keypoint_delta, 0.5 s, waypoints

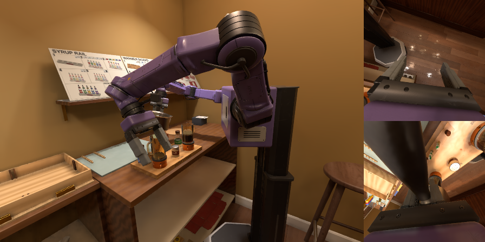R -149 193 874, -21 94 -25, 96 24 12, 29. L -79 193 429, 48 83 -28, -51 0 -86, 88. Base. Camera 428, -1 23 97, 100 4 0

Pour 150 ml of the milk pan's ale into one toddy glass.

R472504457531512522477496506 L501500500501500500500499500 B500500501
